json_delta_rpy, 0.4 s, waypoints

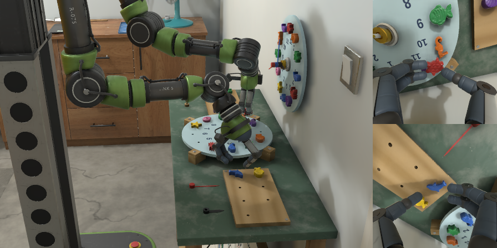R 490 -226 50, 5 -5 -100, -74 67 -7, 44, tips 0 -31 130, 12 30 131, -12 30 130. L 579 78 81, 0 0 -100, 38 92 0, 24, tips 0 20 129, 12 -21 131, -12 -21 131. Base. Camera 277 -1315 728, 6 89 -44, 100 -7 -1

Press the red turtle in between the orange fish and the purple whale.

{"right": {"position": {"x": -0.8, "y": 0.5, "z": -0.5}, "rotation": {"roll": -0.1, "pitch": -0.2, "yaw": 0.0}, "thumb": {"thumb_x": 0.0, "thumb_y": -0.4, "thumb_z": -0.1}, "index": {"index_x": 0.0, "index_y": 0.1, "index_z": -0.1}, "middle": {"middle_x": 0.0, "middle_y": 0.1, "middle_z": -0.1}}, "left": {"position": {"x": 28.9, "y": -72.0, "z": -4.9}, "rotation": {"roll": -0.1, "pitch": -0.2, "yaw": -12.7}, "grip": 0.07, "thumb": {"thumb_x": 0.0, "thumb_y": -8.8, "thumb_z": -4.4}, "index": {"index_x": 0.0, "index_y": 8.1, "index_z": -2.9}, "middle": {"middle_x": 0.0, "middle_y": 7.9, "middle_z": -3.1}}, "base": {"forward": 0.0, "left": -0.3, "turn_left": 0.0}}
